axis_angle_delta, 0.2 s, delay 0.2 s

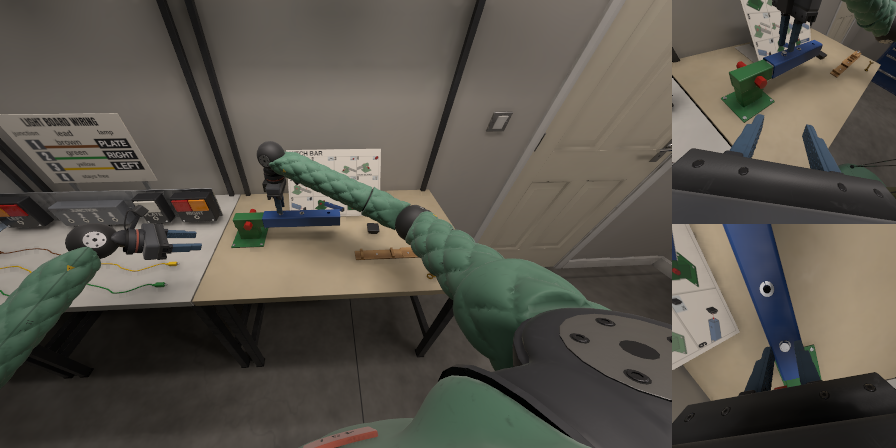R 854 -102 154, 1 1 -100, -92 39 -1, 28. L 751 183 181, 23 -82 -52, -96 -26 0, 55. Camera 143 -30 676, 69 -29 -66, -39 -92 1

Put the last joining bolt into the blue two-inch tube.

right position: -4.1 -7.4 4.4; rotation: -0.21 -0.51 0.84 15.7
left position: -0.1 -0.1 0.1; rotation: -0.66 0.15 -0.74 0.1
